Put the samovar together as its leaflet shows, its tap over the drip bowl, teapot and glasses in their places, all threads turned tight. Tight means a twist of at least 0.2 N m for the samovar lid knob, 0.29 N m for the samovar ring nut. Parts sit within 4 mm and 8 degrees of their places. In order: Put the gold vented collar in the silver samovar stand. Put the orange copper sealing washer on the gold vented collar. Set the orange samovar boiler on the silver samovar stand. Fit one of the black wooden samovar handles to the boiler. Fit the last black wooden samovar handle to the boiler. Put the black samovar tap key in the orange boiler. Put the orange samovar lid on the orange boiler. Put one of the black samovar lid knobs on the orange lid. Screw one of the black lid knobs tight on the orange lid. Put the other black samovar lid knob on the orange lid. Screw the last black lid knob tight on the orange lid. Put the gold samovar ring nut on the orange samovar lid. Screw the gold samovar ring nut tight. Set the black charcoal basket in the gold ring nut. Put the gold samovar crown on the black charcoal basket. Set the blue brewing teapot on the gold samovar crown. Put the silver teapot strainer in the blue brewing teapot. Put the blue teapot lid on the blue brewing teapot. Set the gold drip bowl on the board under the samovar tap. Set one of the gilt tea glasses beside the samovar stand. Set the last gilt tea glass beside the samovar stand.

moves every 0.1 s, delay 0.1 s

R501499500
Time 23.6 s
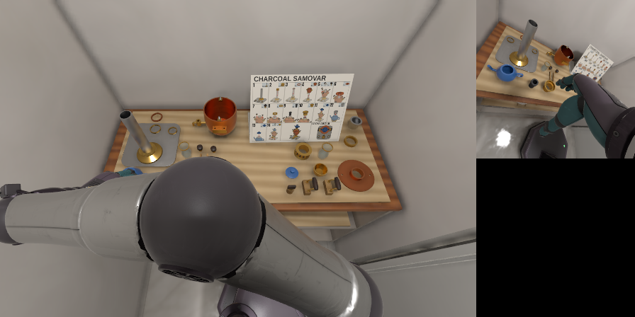C559 R428637303500600500534500594096t515488623i521606624m504606625r487607622l472604602e500546265

hold
Ri501500500r500489501l500498501
Ri502500500m501500500r500458494l502476507
Rm502500500r502436467l506446496
Rm502500500r503447447l507438468
Ri501500500r502475452l504460454
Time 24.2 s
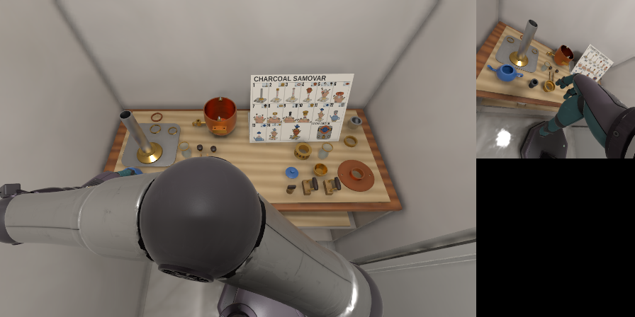C559 R427637303500600500534500594096t515488623i523605624m505606625r488565615l474579609e500546265

hold
Rl501500485
Rt500501500i500499500m500499500r500500498l501500494
R508499500500501500500t500505501i500493501m500495500l501500496
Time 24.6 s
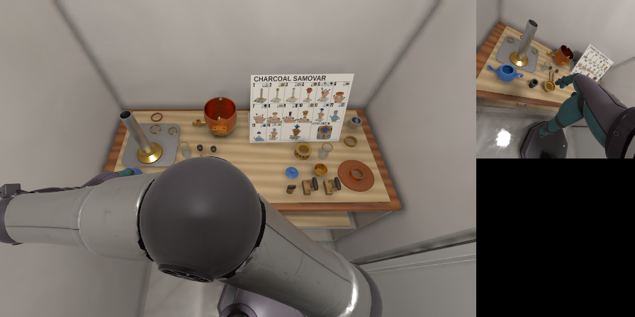C559 R427637303500600500534500594096t515488623i524605624m506606625r490540567l478539564e500546265

R519498501500502501500
R535496502501505501500t500506501m500495500r500500499
R550495504501507502500t500503501m500499500
R563495505501511502500t500509502i500496501m500497501r500500499l500500499
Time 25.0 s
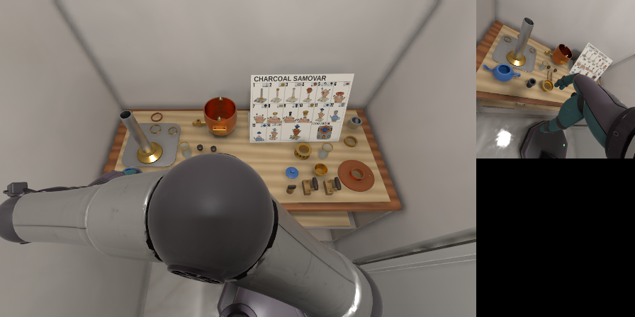C559 R432637303499600500536500593092t515493624i524598625m506601625r490540566l479539560e503544265

R573496507501514503500t500501500i500499500m500499500l501500500
R578497508502516503500t500506501i500497501m500496500l500500499
R580497509502518504500t500510501i500495501m500494500r500500497l500500497
R580498509503520504500t500497500i500502500m500499500r500500501l500500501
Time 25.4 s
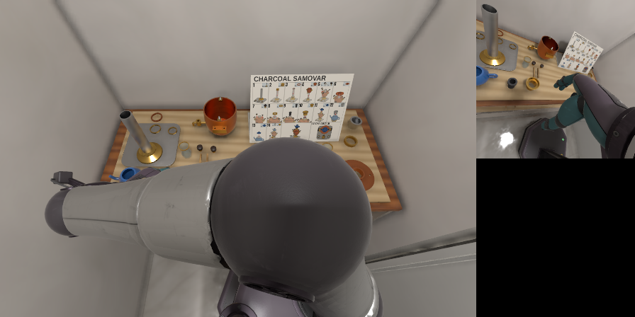C559 R454636306496600502549500587085t515498625i524596626m506599626r490540566l479539559e517535262

R580499510503521504500t500495499r500500501l500500501
R580500510504522503500t500492498
R580500511504523503500
R579500511504524503500
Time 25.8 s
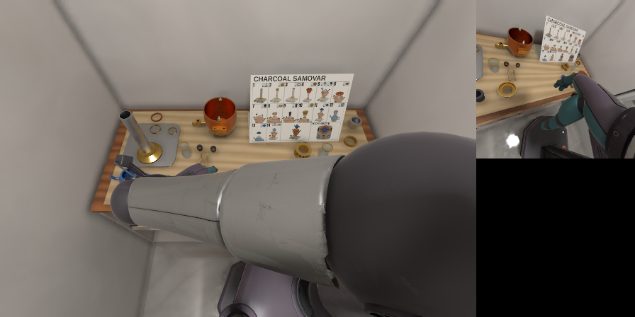C559 R481636310492599507568500573086t515497625i524598626m506598626r490540566l478539559e532529259

R579500510504525503500
R579501510505526503500
R579502509506526502500
R579502509506526502500
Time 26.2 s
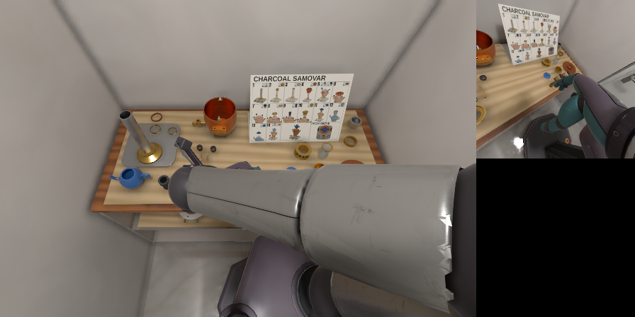C559 R507636314490598514586501551087t515495624i524598626m506598626r490540566l478539559e545526254

R579502508506526501500
R579502506506526501500
R578503505506526500500
R578504504506526500500
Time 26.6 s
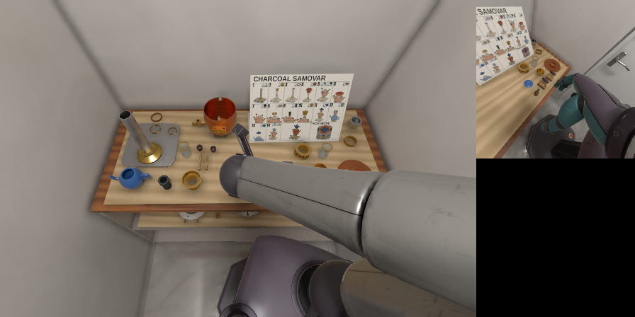C559 R533636318494597524597501523087t515495624i524598626m506598626r490540566l478539559e553526250

R578504503506525500500
R578504501507524499500
R579504500506523499500
R579504498506522498500
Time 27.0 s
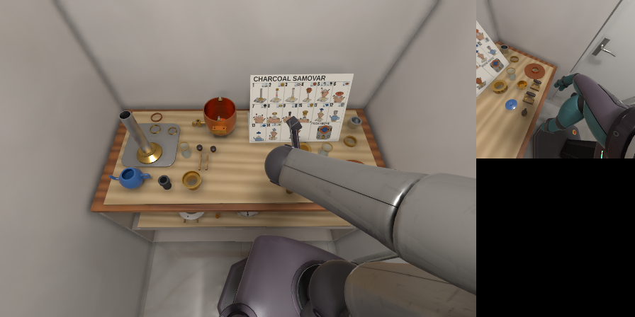C559 R559638320501595531600501494087t515495624i524598626m506598626r490540566l478539559e555526247

R579505497505521498500
R578505496505519498500
R578505496504518498500
R575505496504515497500
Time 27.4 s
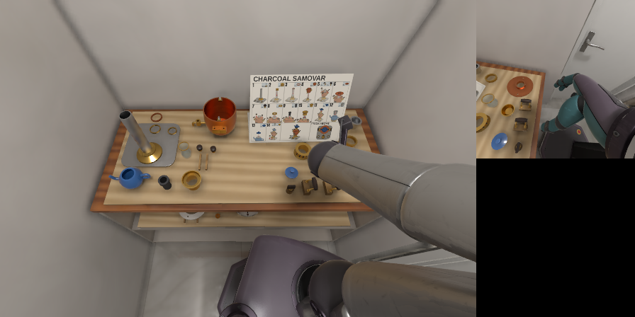C559 R586640320510593535595501470087t515495624i524598626m506598626r490540566l478539559e553526250

R570505495503513497500e486504539
R559504496502509498500e489505537
R546502497501506498500
R531500499501504499500
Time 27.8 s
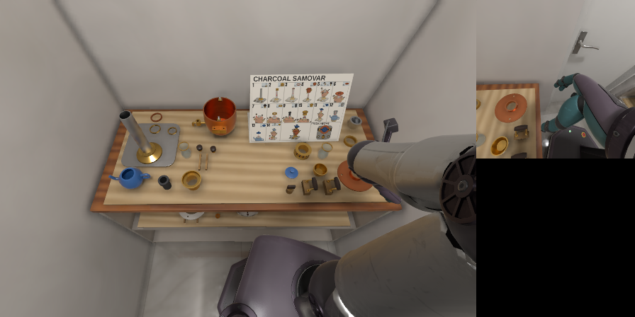C559 R610642319517592536589501455087t515495624i524598626m506598626r490540566l478539559e549527261

R517500499
hold
R502500499500500499500
hold
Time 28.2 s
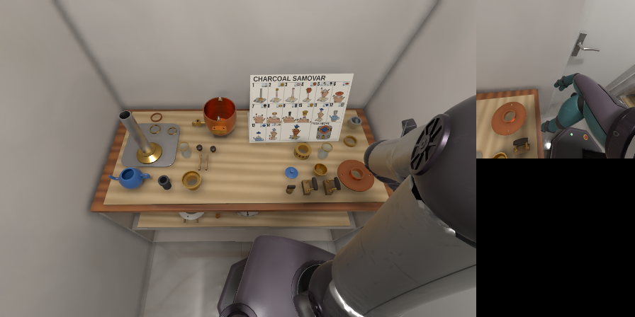C559 R618642319519591536588501452087t515495624i524598626m506598626r490540566l478539559e548528267

hold
hold
B500501501
B500507504
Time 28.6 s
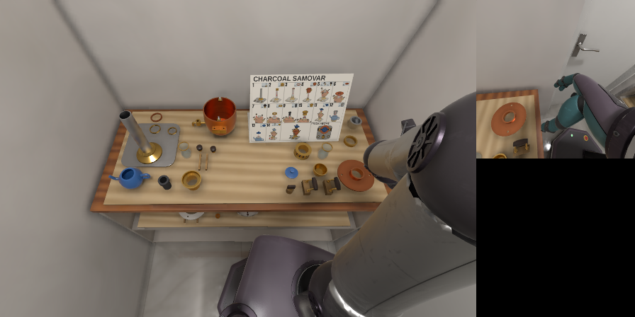C559 R618642319520591536588500452087t515495624i524598626m506598626r490540566l478539559e547528267

B500517511
B499529518
B499540525
B498549531
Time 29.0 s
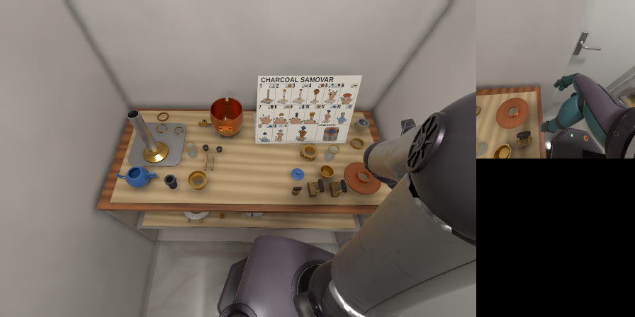C559 R617642319519591536588500452087t515495624i524598626m506598626r490540566l478539559e546528268

B498556536
R499499499 B497562539
B497566542
B497567543
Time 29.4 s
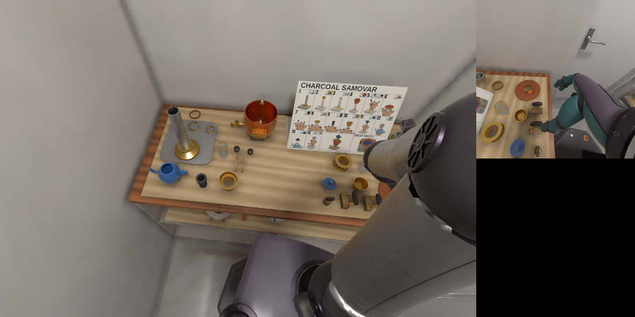C559 R617642319520591536588500452087t515495624i524598626m506598626r490540566l478539559e547528267

B497567543
B497565541
B497560538
B498553534
